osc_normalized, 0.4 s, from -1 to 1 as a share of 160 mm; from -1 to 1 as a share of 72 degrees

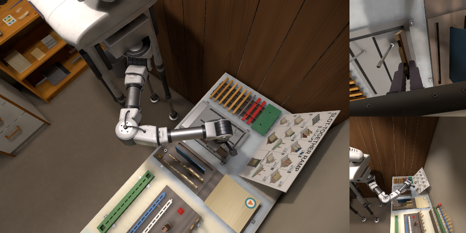R 728 11 101, -5 0 -100, 12 -99 0, 9. Base. Camera 871 -258 1106, -35 20 -91, 67 74 -9

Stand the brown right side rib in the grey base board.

[-0.037, -0.002, -0.064, 0.001, -0.036, 0.004, 0.88, 0.000, 0.000, 0.000]
